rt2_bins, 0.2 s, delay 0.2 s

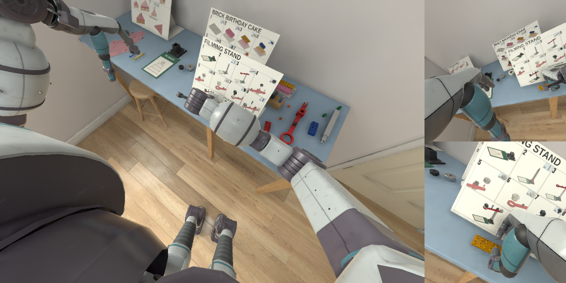R 612 187 25, 3 8 -100, 95 -31 1, 11, tips 24 36 133, 26 81 135, 8 55 93. L 493 449 346, 0 0 -100, -100 0 0, 119, tips 21 14 152, 30 -130 154, 6 -130 154. Base. Camera 162 18 679, 39 13 -91, 31 -95 0

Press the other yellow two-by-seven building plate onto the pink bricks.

0 128 127 121 128 128 132 231 128 128 128 128 128 128 128 128 128 128 128 128 128 128 128 0 128 128 128 128 128 128 128 128 128 128 128 128
